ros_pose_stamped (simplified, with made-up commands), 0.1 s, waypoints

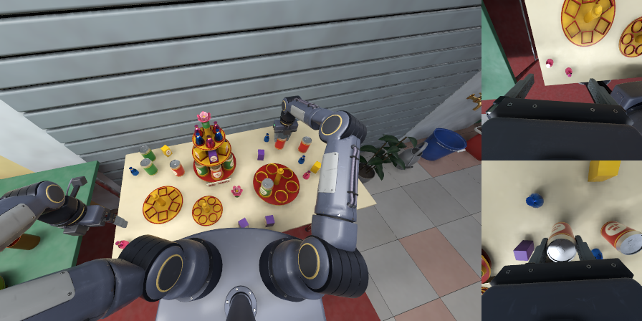R 654 -219 95, 0 0 -100, 10 -100 0, 53. L 175 440 222, 0 0 -100, 7 -100 0, 110. Base. Head 0 56. Camera 44 1 794, 56 0 -83, 0 -100 0
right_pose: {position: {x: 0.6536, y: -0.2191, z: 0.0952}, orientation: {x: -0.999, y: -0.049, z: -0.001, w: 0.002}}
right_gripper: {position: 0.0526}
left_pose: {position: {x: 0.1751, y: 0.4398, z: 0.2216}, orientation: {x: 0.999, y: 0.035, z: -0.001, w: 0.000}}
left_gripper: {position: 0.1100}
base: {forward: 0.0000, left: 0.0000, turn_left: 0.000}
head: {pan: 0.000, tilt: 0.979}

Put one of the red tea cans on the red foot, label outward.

right_pose: {position: {x: 0.6534, y: -0.2193, z: 0.1216}, orientation: {x: -0.999, y: -0.042, z: -0.001, w: -0.001}}
right_gripper: {position: 0.0478}
left_pose: {position: {x: 0.1748, y: 0.4398, z: 0.2217}, orientation: {x: 1.000, y: 0.031, z: 0.000, w: -0.002}}
base: {forward: 0.0002, left: -0.0001, turn_left: -0.001}
head: {pan: -0.016, tilt: 0.974}
